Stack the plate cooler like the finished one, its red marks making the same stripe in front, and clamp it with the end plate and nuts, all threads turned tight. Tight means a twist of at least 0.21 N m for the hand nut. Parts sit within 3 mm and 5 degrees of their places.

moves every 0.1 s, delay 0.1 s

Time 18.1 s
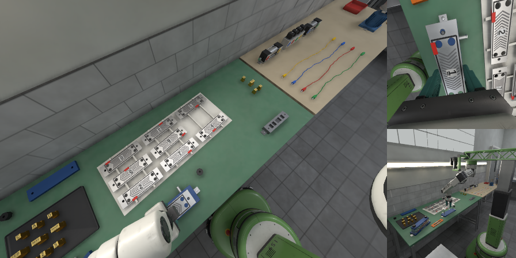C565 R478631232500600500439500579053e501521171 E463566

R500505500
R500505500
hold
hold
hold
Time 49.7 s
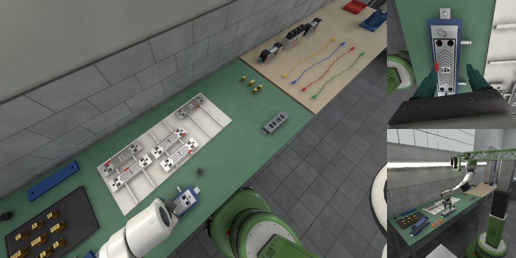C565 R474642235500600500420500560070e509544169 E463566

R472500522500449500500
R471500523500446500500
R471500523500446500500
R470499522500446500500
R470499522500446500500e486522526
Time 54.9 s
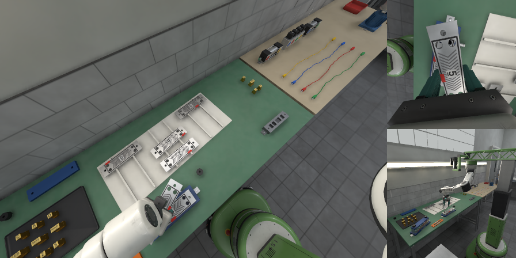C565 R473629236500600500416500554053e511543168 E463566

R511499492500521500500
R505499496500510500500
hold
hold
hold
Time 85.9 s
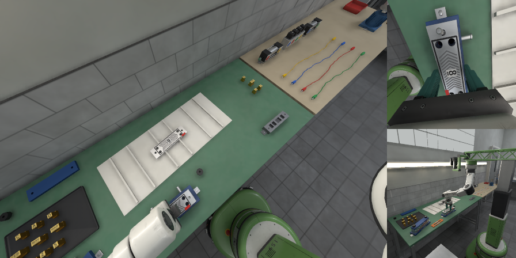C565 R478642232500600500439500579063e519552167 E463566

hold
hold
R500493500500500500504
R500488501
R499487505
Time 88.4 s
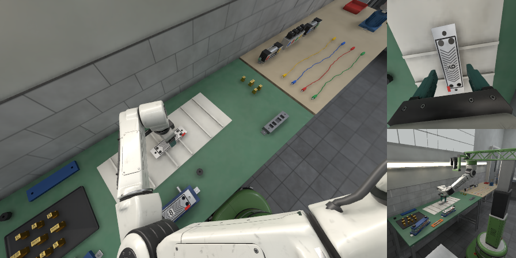C565 R469643307500600500431500572070e481572226 E463566

R500503500
R500507500
R500514500
R500518500500500500474
R501516500
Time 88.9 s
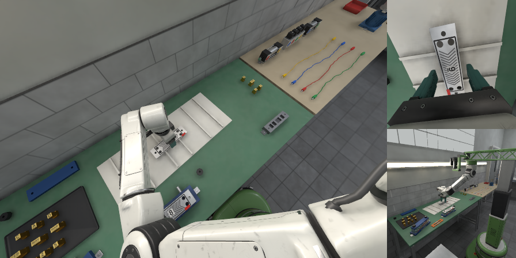C565 R468647307500600500431500572070e481573226 E463566

R501511500
R500505499
hold
hold
hold
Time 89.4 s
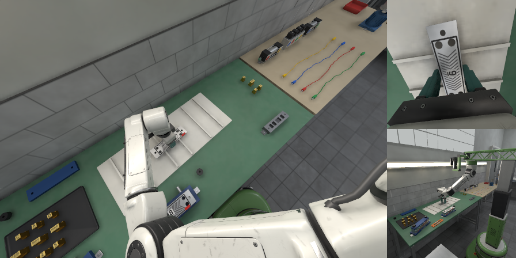C565 R468651307500600500431500572054e483575227 E463566

R500494500
R500486499
R501474492
R502464483500501500500
R504460469
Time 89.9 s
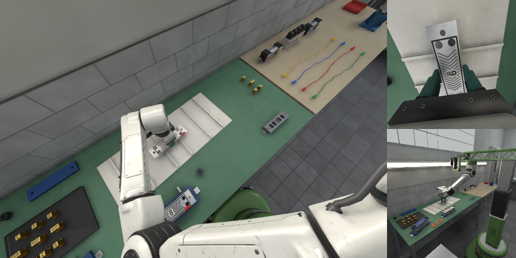C565 R469643304500600500431500572053e482573225 E463566

R505462458500502500500
R507473449
R508484443499502499500e519483447
R508493441499503499500e525484447
R507498441e530484448
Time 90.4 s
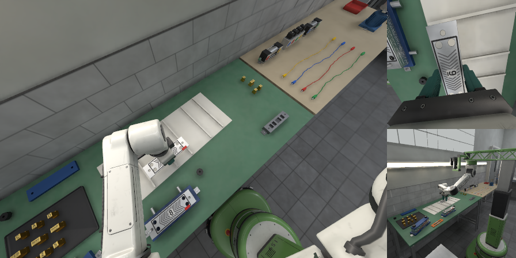C565 R472629280500600500433500575053e487564202 E463566

R508500441500502500500
R508499441500503500500
R508499441
R507500442500502499500
R507500448500502499500
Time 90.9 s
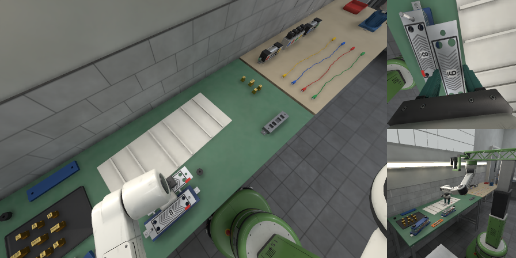C565 R476629249500600500437499577053e505555176 E463566

R506500456500502500500
R503500470
R502499481499501500500
R501499491
hold
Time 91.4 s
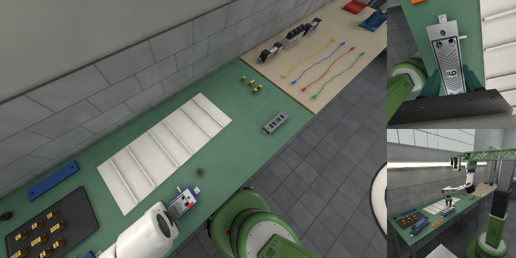C565 R478629232500600500439500579053e520548165 E463566

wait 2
R500501500
R500503500
R500504500
R500505500
R500505500
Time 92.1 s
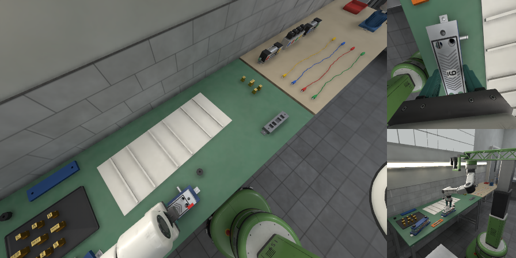C565 R478630231500600500439500579053e520548165 E463566

R500505501
R500505501
R500506500
R500506500
R500505500
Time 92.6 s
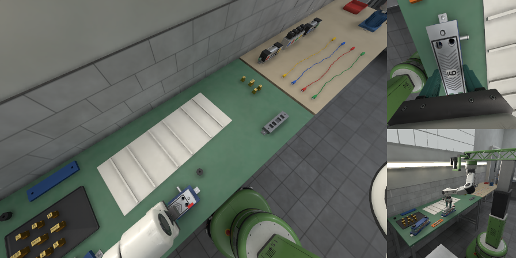C565 R478634232500600500439500579053e520550165 E463566

R500505500
R500505500
R500505500
R501505500
R501504500
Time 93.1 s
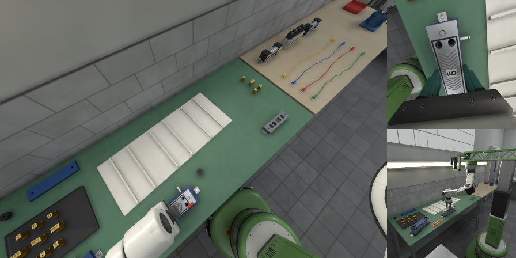C565 R478637232500600500439500579053e520551166 E463566

R500501500
hold
hold
hold
R500503500
R500506500
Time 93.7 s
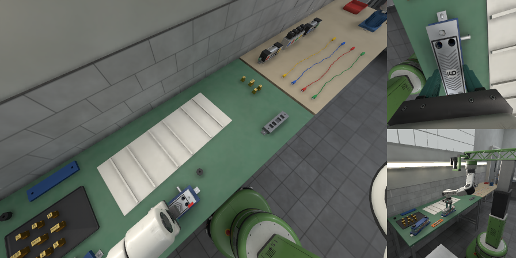C565 R478638232500600500439500579053e520552166 E463566

R500507500
R500507500500500500513
hold
hold
hold
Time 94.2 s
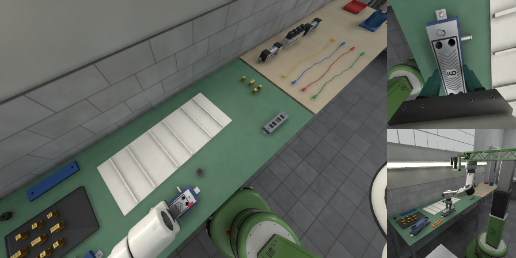C565 R478641232500600500439500579054e520553167 E463566

hold
hold
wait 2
R500496500
R500491500
R501483500
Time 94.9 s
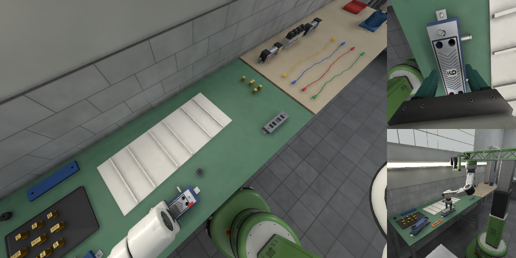C565 R478640231500600500439500579066e520553167 E463566

R501476500
R500472500e502488494
R500473500
R500480500
R500487500
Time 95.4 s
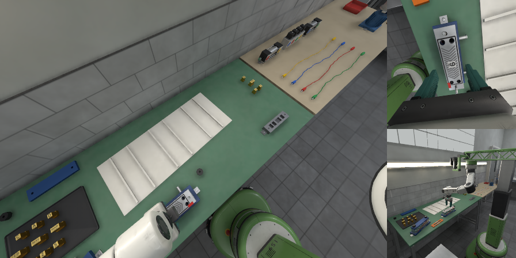C565 R478627232500600500439500579066e521547164 E463566

R500494500
hold
hold
hold
B502505506
B506513516
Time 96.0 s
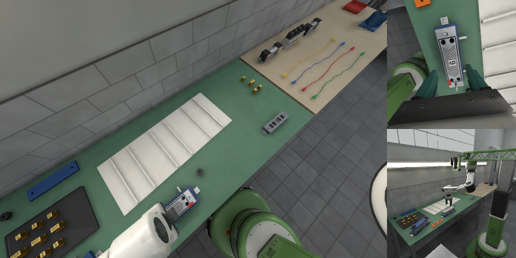C565 R478625231500600500439500579066e520545164 E463566

B510523528
B514532538
B516540548
B519547556
B521552563
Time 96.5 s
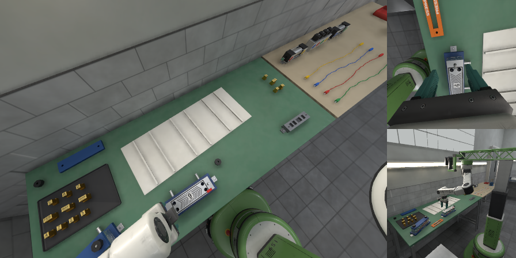C565 R478625231500600500439500579066e520545164 E463566

B522557569
B523560573
B524562574
B524562574
B523560572
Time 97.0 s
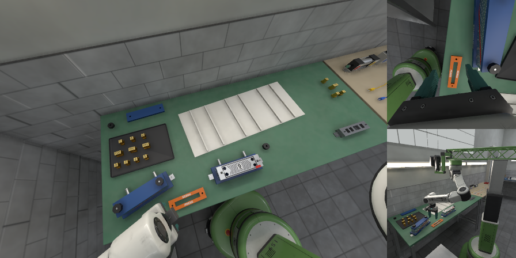C565 R478625231500600500439500579066e520545164 E463566

B521557568
B520552562
B519545555
B516538546
B512530536
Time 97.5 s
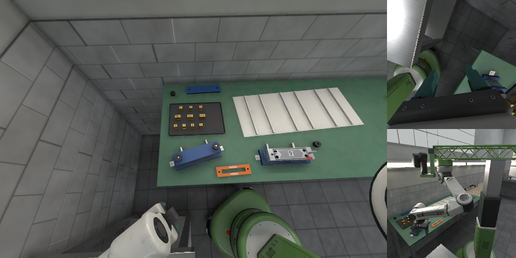C565 R478625231500600500439500579066e521545164 E463566

B509521526
B505512515
hold
hold
hold
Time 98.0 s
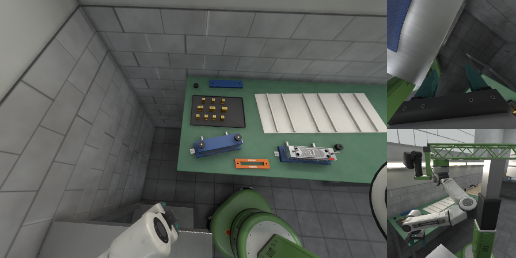C565 R478625231500600500439500579066e521545164 E463566

hold
hold
R500500507500501500504
R499500515
R498500530500503500500
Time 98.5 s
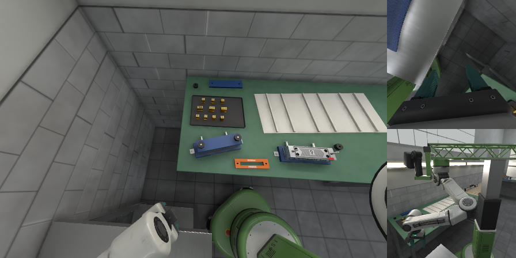C565 R478625232500600500439500579066e520546164 E463566

R497500542500504500500
R498500554501505501500
R499499560501506501500
R501499563501506501500
R503500562501506500500
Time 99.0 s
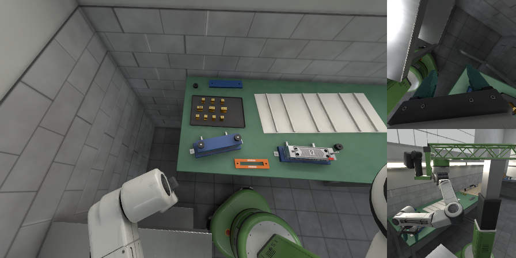C565 R477625255499600501445499584070e502552177 E463566

R505500561501506500500
R507500560501507501500
R509500559501507501500
R511499559501506500500
R512499558501506500500
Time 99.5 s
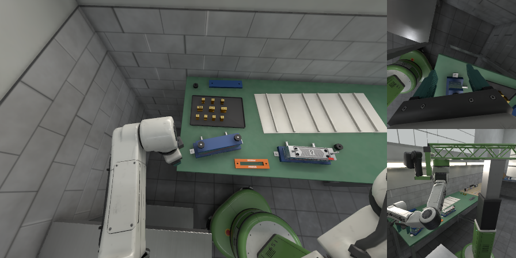C565 R480625287499600502456498590070e483560204 E463566

R514500557501506501500
R516500555501506501500
R519500555501506500500
R521500554502506500500
R523499554502507501500
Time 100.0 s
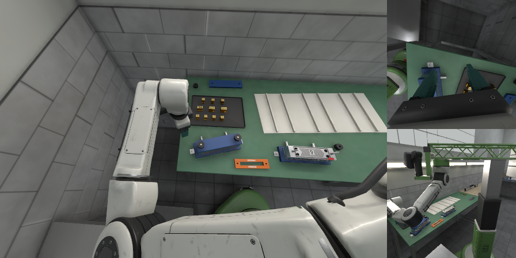C565 R487625317499600503466497594070e474564234 E463566

R524499553502507501500
R526500552501506500500
R528500550501506500500
R530499550501506501500
R532499549502506501500
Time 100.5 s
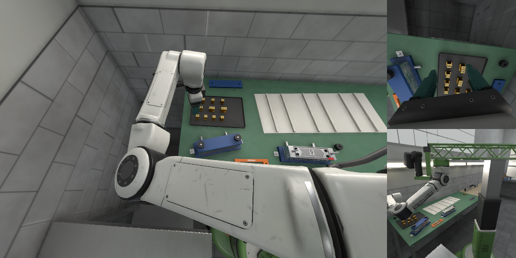C565 R500625345499600504477495597070e476566263 E463566

R534499549502506500500e517495551
R536500547502506500500e520493551
R537501547501506500500
R540505546501506500500
R542511545502506500500
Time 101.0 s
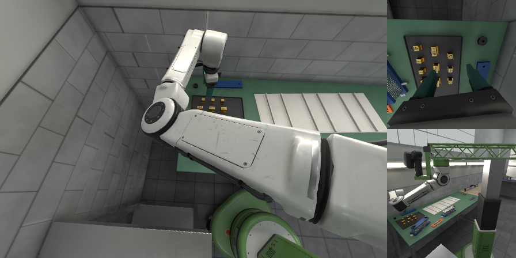C565 R519626370499600506488494599070e486563291 E463566

R544520544502507500500
R544528542501507500500
R542531538501506500500
R537529532502504500500
R527522522502503500500
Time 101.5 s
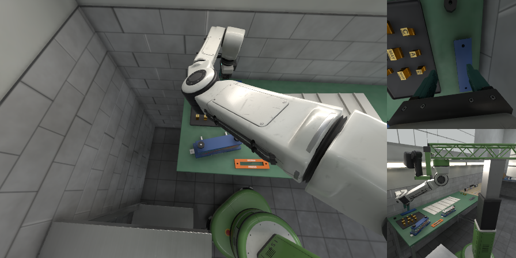C565 R541637393500600507499493600070e509564314 E463566

R516514514
R506506507501501500500
hold
hold
hold
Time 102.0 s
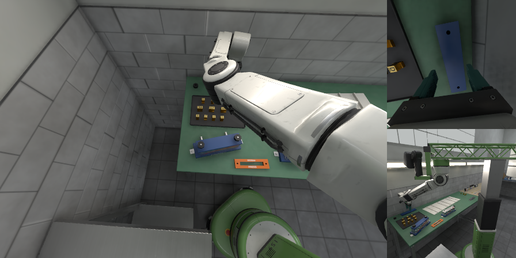C565 R549643400501600509503491600070e520564320 E463566

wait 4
R500500499
hold
hold
hold
R500504505
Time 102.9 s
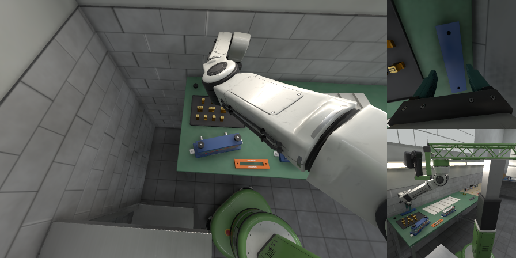C565 R549643400501600509503491600070e520564320 E463566

R500510510500501501500
R501517508
R501522503500500500474
R500520500
R500513501
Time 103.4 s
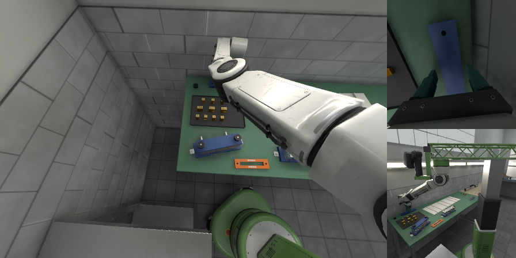C565 R549651402500600508503492600070e527565322 E463566

R500506501
R500502500
hold
hold
hold
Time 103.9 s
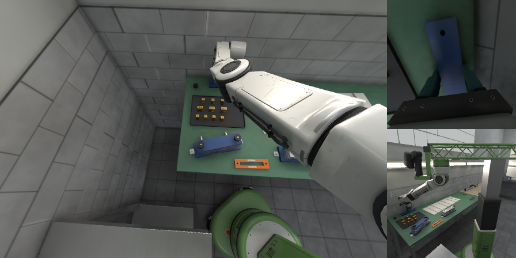C565 R549654403500600509503491600055e529566323 E463566

hold
R500493500
R500484499e488494500
R502470498
R505458494
R513452484
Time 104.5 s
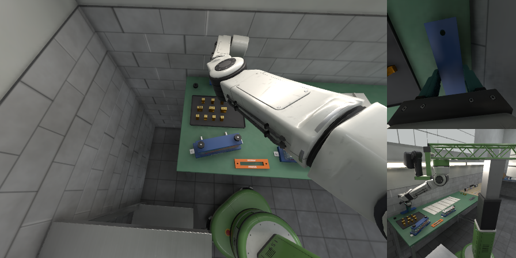C565 R550645402500600509503491600054e525564322 E463566

R522452474
R531463463499501500500e478496490
R537474456498501500500e485501491
R540486452e492507491
R541494450498500500500e498512492
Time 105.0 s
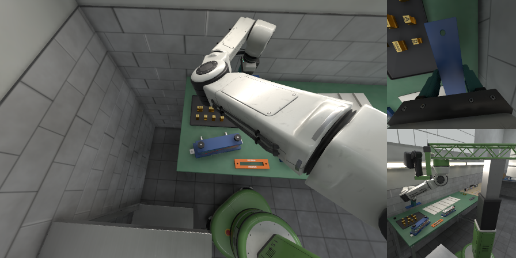C565 R564627385500600508504492600054e512562317 E463566

R541499450498500500500e503513493
R541500450498501500500e507513495
R541499451498501499500e510513497
R541499451e513514498
R541499451498500500500e516513500
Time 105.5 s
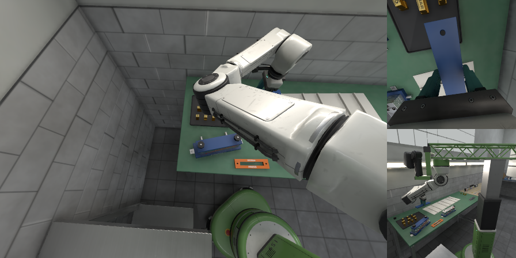C565 R585627359500600506505494600054e513568314 E463566

R541499450e521513501
R541499451498501500500e523513502
R540499451e526513502
R540499452e529513502
R540498452498500500500e533513502
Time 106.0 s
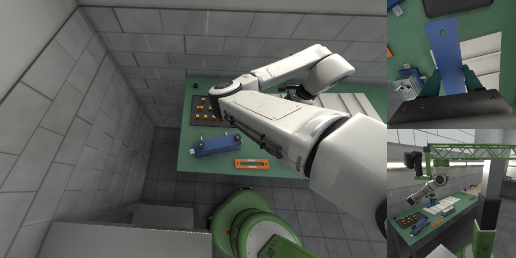C565 R606627334500600503505497600054e524575314 E463566

R541499451e535504509
R540499452498501500500e537499511
R536499456e536500508
R531499462e533496509
R522499473e525494508
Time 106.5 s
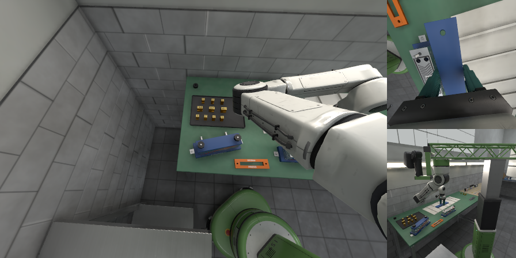C565 R626627310499600501506499600054e543578317 E463566

R513498484e515497504
R506498493499500500500e506501500
Re502501500
R500499500
hold
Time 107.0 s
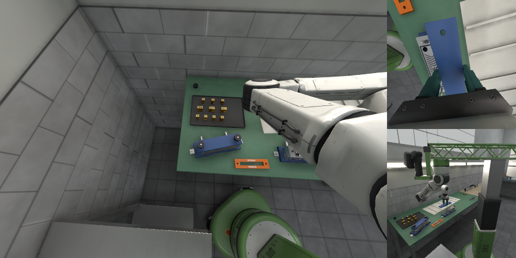C565 R631627303500600500506500600054e551577319 E463566

hold
R501499494501500499500
R502499487503500499500
R502498477505501500500e510499501
R503499470505501500500e516492507
R503501474505500499500e515493505
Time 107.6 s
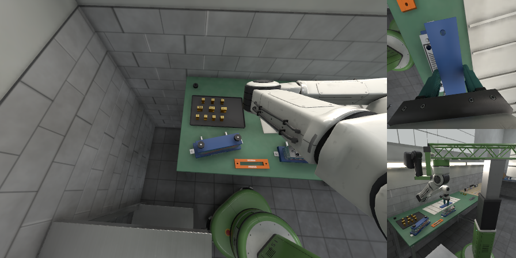C565 R632627298500600504506496600054e552578319 E463566

R502503482503500500500e511500500
R500502491501500500500e505502499
hold
hold
hold
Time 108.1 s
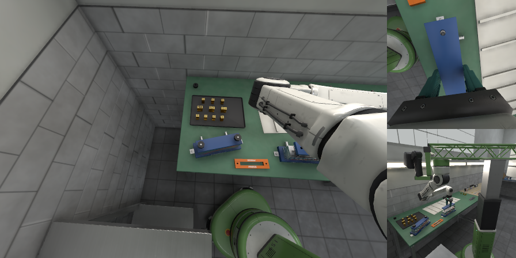C565 R632628290501600509507491599054e557576320 E463566

hold
R501500500
R501502500
R500503499
R499504499
R500505500
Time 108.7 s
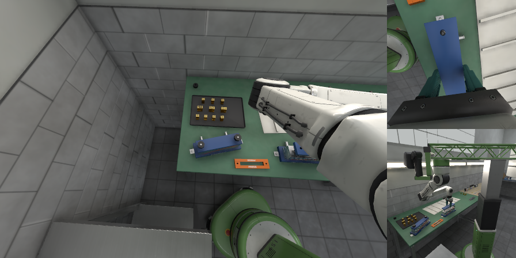C565 R633629290501600509507491599054e557577320 E463566

R500505500
R500503500
R500501500
hold
hold
